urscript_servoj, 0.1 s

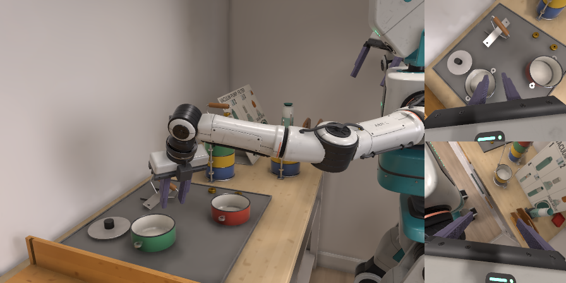R joints 127 76 -46 132 -35 115 26, 198 -265 1198, 34 20 -92, 78 -61 15, 128. L joints 82 55 -63 43 -86 84 -52, 614 500 968, 35 -29 -89, -63 -78 1, 38. Torso joints 345. Base. Camera 179 1194 1376, 40 -87 -30, -91 -41 -2
servoj([2.2183, 1.3331, -0.8111, 2.3065, -0.6129, 2.0080, 0.4502]) # right
rq_move(0) # right
servoj([1.4315, 0.9587, -1.1054, 0.7569, -1.5033, 1.4689, -0.9134]) # left
rq_move(179) # left
set_torso([0.345])
set_base([0.000, 0.000, 0.0000])

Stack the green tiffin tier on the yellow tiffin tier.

servoj([2.2188, 1.3328, -0.8110, 2.3064, -0.6120, 2.0085, 0.4509]) # right
servoj([1.3834, 0.9631, -1.1018, 0.7516, -1.4933, 1.4183, -0.9337]) # left
rq_move(174) # left
